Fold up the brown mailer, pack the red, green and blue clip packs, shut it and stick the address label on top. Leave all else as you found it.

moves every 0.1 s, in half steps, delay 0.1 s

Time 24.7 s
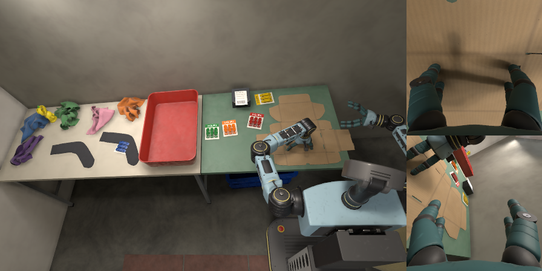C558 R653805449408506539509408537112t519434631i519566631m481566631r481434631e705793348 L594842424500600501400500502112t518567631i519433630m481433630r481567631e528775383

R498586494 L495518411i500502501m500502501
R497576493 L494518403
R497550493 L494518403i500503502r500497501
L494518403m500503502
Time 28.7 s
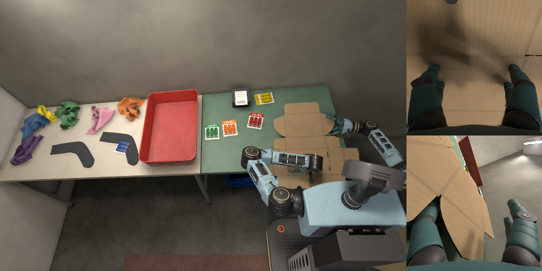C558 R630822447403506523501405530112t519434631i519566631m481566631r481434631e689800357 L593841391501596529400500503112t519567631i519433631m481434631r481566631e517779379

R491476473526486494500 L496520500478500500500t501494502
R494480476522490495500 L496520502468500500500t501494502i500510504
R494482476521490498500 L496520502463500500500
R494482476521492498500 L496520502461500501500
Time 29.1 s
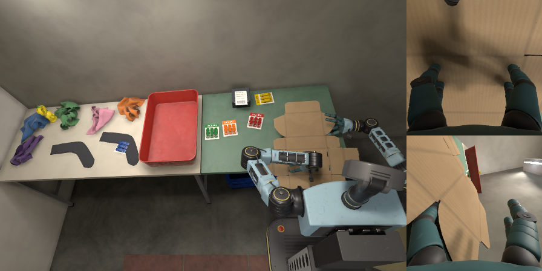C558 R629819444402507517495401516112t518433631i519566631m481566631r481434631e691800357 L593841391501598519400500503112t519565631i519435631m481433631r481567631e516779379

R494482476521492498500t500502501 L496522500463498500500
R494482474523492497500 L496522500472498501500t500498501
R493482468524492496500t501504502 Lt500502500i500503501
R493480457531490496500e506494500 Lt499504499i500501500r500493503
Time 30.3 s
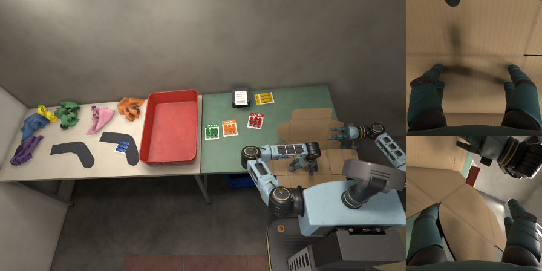C558 R627811421400507505492413451112t518435632i519566631m481566631r481434631e702802341 L593842392501600501400501503112t518566631i519438632m481434631r481566631e517779379

R497514415544492501500e513510458 Li500493498
R497524410536494502500t501502500e511510454
R498532412527496502500t501501500 Li500493497
R498540418516496502500 Li500492497
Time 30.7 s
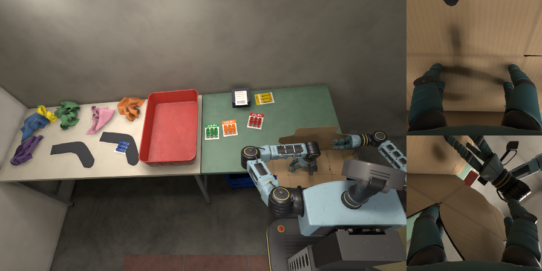C558 R627812409400506503493425434112t518436632i519566631m481566631r481434631e706803330 L592842392501600500400501503112t518566631i519437632m481435632r481565631e517779379

R499544429509498501500t501499500
R499538451 Li500492496m500505502
Rt502497499 Li500493497
R498516486
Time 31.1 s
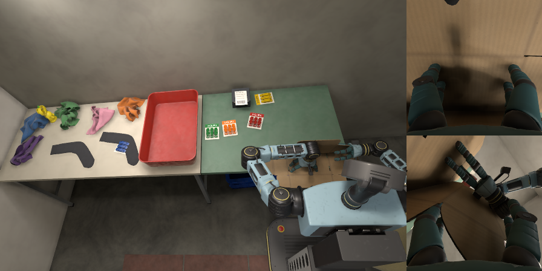C558 R627817399400506503494431428112t517437632i519566631m481566631r481434631e707803324 L593842392500600501400500503112t518567631i519430630m481436632r481566631e517779379

R499508498494500500500t503496498 Lt500499501m500504502r500494503
R500492532487502501500 Li500501500r500494502
R501478569477504501500t503496498 Li500505501m500503501
R501474586468504500500t502495498 Lt501498500i500505502
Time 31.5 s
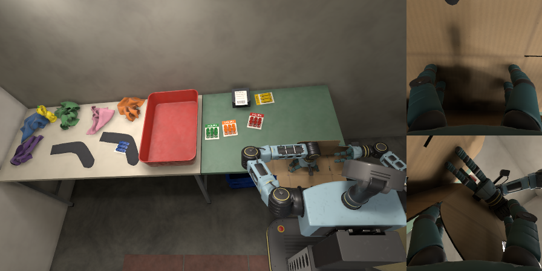C558 R627816401400505503494429430112t519436632i519566631m481566631r481434631e706804327 L593842392500600501400500503112t518567631i519429629m481436632r481566631e517779379

R501480584459506500500 Li500504502m500502501
R500490574454506500500e470492584 Li500503502
R500496567451508501500t500499500e470490580 Li500504502m500502501
R502506566451506501500t499500500 Lt500498501
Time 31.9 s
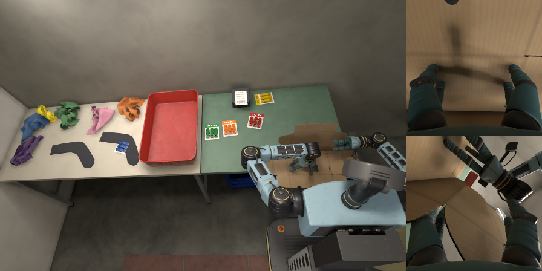C558 R627813415400506504493416446112t520432630i519566631m481566631r481434631e703803337 L593842392500600501400500503112t519567630i519431630m481435632r481566631e517779379

R502514566450506499500t499501501 Li500505502
R502524566452504500500t499501501 Lt500497501m500501500r500495502
R505530563454504500500t499501501 Li500506502
R519532551460502497500t499501501
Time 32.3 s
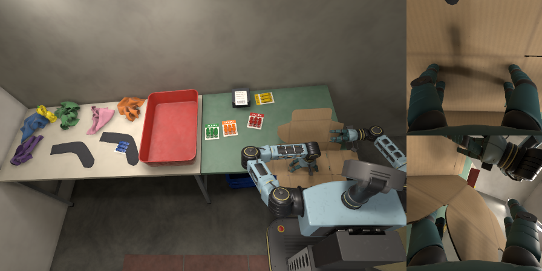C558 R627815426400506504493405471112t519432631i519566631m481566631r481434631e698802347 L593842392500600501400500503112t518567630i519432630m481435631r481566631e517779379

R539530536464502491500t499502500 Lt501497501i500506502
R569528525465502484500 Lt501497502i500507502m500500501
R590528519464504480500
R576520511 Lt500496502i500507503
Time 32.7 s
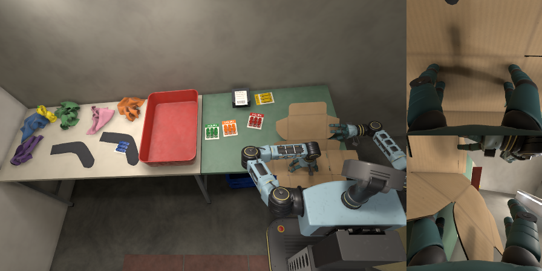C558 R634820432401512503488401491112t518434631i519566631m481566631r481434631e696799353 L593842392500600501400500503112t519567631i519433630m481435632r481566631e517779379

R545512503484502492500 Li500507503
Lm500499500
R503502497 Lm500499499
hold
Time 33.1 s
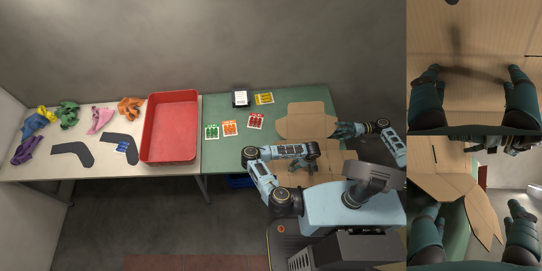C558 R642822434401517503483401501112t518434631i519566631m481566631r481434631e697797354 L593842392500600501400500503112t518567631i519433631m481435632r481566631e517779379

Lt501496502m500499499
hold
Li500507503
Lm500498500
R498502496 Lt500495501
Li500508503r500496502
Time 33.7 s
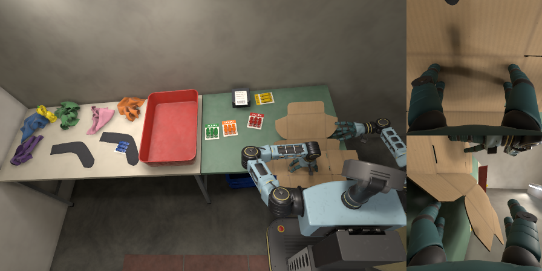C558 R642822434401517502483401501112t518434631i519566631m481566631r481434631e697797354 L592842392500600501400500503112t519566631i519433631m481435632r481565631e517779379

Lm500498499
hold
hold
R501498482502502499500
R501492467502504499500e516496487
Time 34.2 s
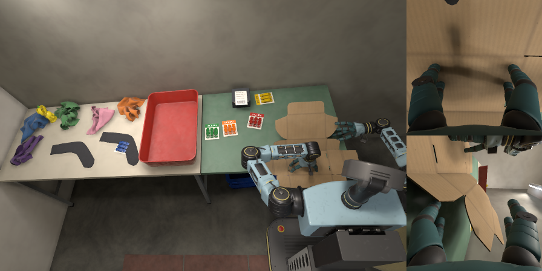C558 R642822433401517503483401501112t518434631i519566631m481566631r481434631e697797354 L592842392500600501400500503112t519566631i519433631m481435631r481566632e517779379

R501478450 Li500509502
R498466442 Lm500497499r500496501
R488460440
R477462440498500501500 Lt501495502i500509503
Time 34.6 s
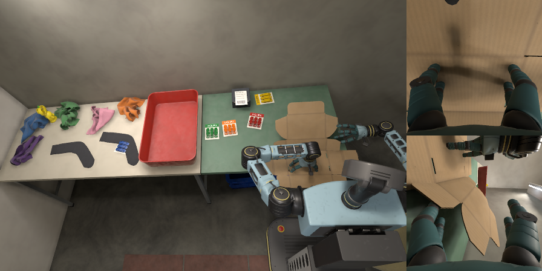C558 R642818426402518505482402500112t518434631i519566631m481566631r481434631e705796345 L593842392500600501400500503112t519566631i519434630m481435631r481566631e517779379

R466470438t501500501
R456476436
R447482435
R443490437t501502501 Lt500495503i500509504
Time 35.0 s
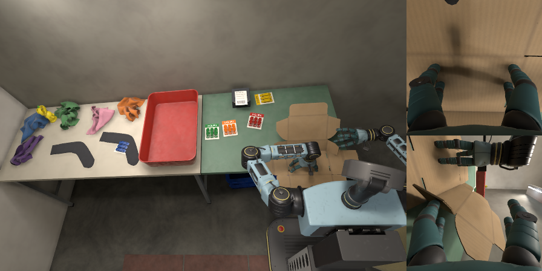C558 R635813416402518505482402501112t518432631i519566631m481566631r481434631e710794337 L593842392500600501400500503112t519566631i519434630m481434631r481566631e517779379

R440498439e504504488
R440506440
R446510453t500502500 Lr500497502
R453514470t500501500 Lm500496499
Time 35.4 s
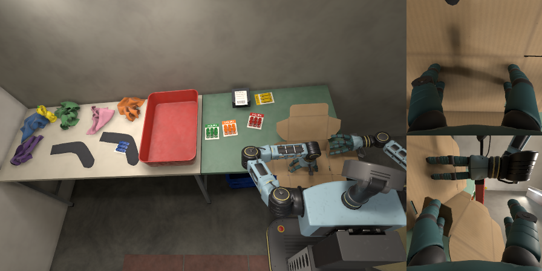C558 R625813407402518505482402501112t519435632i519566631m481566631r481433631e712794333 L593842392500600500400500503112t518567632i519434631m481435631r481566631e517779379

R452522494t500500499 Lt501494501
R450530514
R451536529 Li500510503r500497501
R457540533t500499500
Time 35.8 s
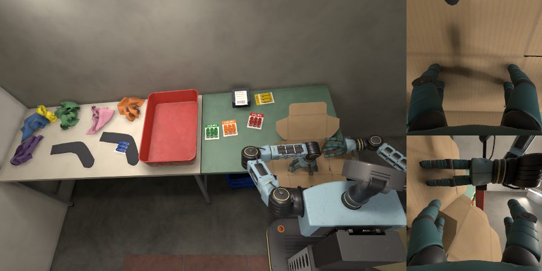C558 R618817408402517504483401501112t519435631i519566631m481566631r481434631e708798336 L592842392500600501400500503112t519566631i519434631m481434632r481566632e517779379

R471530525 Lt500495502
R484518513r500501500 Lm500496498
hold
R503502497 Lr500497500
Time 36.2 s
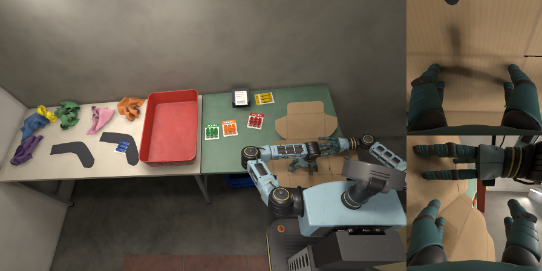C558 R615821412402517504483401501112t519434631i519566631m481566631r481435631e704801339 L593842392500600501400500503112t519566631i519434631m481434631r481566631e517779379

R523490477
R546478459r500499500
R561476459e537470474
R565480475e527472487 L498514496
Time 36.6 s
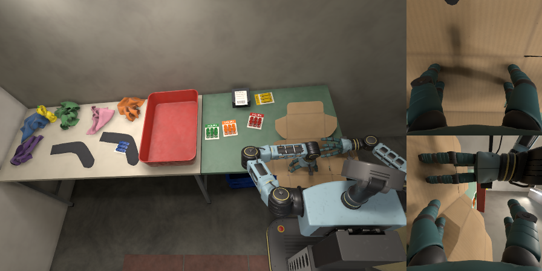C558 R621818407402518505482402501112t519434631i519566631m481566631r481434631e709798334 L592842392500600500400500503112t518566631i519434631m481434631r481566630e517779379

R577486503r500499500e516478502 L499492498
R587488516e508484510 L498468505
R580492504501504502500e510486498 L501460528500500500500i500510503r500498502
R562496472502508504500e516482476 L502464551500502500500t500501500i500502500m500501500r500501500
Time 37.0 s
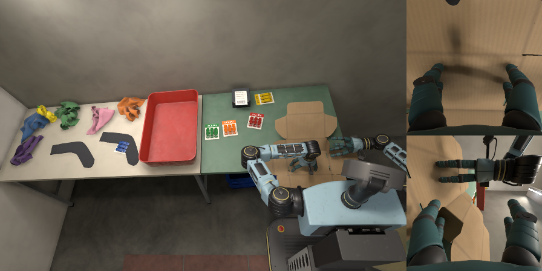C558 R633816408402517505483402501112t519434631i519566631m481566631r481434631e713793331 L592839393500600500400500503104t519561633i519442634m481431630r481564631e517778379

R543504426502514506500 L504478572t500504499i500494498m500503501r500502500
R530510390501518508500e534464406 L503492581500504500500i500492497
R523512367502520510500e528464384 L504508566i500493498
R517510359502520510500e514468373 L501522543t500501499r500501500
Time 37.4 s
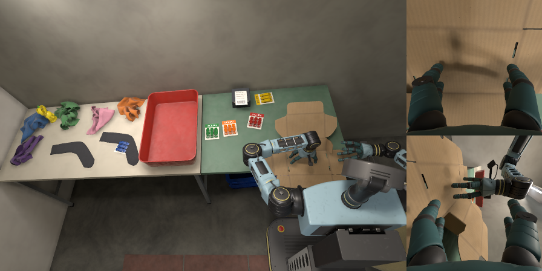C558 R639816395402514514486401502112t519434631i519566631m481566631r481434631e720786316 L593836405500600499400500504112t519565632i519436631m481433631r481566631e520775381

R512510358502522510500e489488359 L500538520
R512514358503522512500e457514340 L499552507
R511522359503528512500e417532318 L498546501
R504534360505534513500e375536309 L497530497
